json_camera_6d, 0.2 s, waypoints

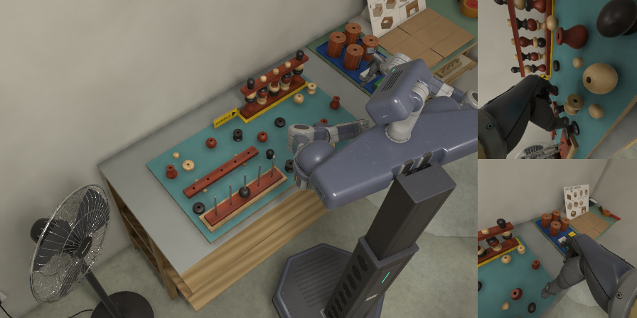R 499 -332 1849, -38 41 83, 36 -76 54, 72, tips 15 -12 123, 15 106 124, 6 43 74, -10 40 66, -22 39 60. L 296 -64 1957, -65 65 40, 43 74 -51, 35, tips 15 -12 125, 15 -81 126, 6 -44 74, -10 -41 66, -21 -39 59. Base. Camera 1650, 1 -57 -82
{"right": {"position": [0.499, -0.332, 1.849], "rotation": [-0.850, -0.506, -0.146, 0.361, -0.761, 0.539], "gripper": 0.072, "thumb": [0.015, -0.012, 0.123], "index": [0.015, 0.106, 0.124], "middle": [0.006, 0.043, 0.074], "ring": [-0.010, 0.040, 0.066], "little": [-0.022, 0.039, 0.060]}, "left": {"position": [0.296, -0.064, 1.957], "rotation": [0.629, 0.166, 0.759, 0.426, 0.744, -0.515], "gripper": 0.035, "thumb": [0.015, -0.012, 0.125], "index": [0.015, -0.081, 0.126], "middle": [0.006, -0.044, 0.074], "ring": [-0.010, -0.041, 0.066], "little": [-0.021, -0.039, 0.059]}, "base": [0.000, 0.000, 0.000]}

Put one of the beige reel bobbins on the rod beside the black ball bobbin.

{"right": {"position": [0.499, -0.332, 1.849], "rotation": [-0.850, -0.507, -0.146, 0.361, -0.760, 0.540], "gripper": 0.072, "thumb": [0.015, -0.012, 0.123], "index": [0.015, 0.106, 0.124], "middle": [0.006, 0.043, 0.075], "ring": [-0.010, 0.040, 0.066], "little": [-0.021, 0.039, 0.060]}, "left": {"position": [0.295, -0.062, 1.960], "rotation": [0.630, 0.172, 0.758, 0.421, 0.744, -0.519], "gripper": 0.035, "thumb": [0.015, -0.012, 0.125], "index": [0.015, -0.081, 0.126], "middle": [0.006, -0.044, 0.075], "ring": [-0.010, -0.041, 0.066], "little": [-0.021, -0.039, 0.059]}, "base": [0.000, 0.000, 0.000]}
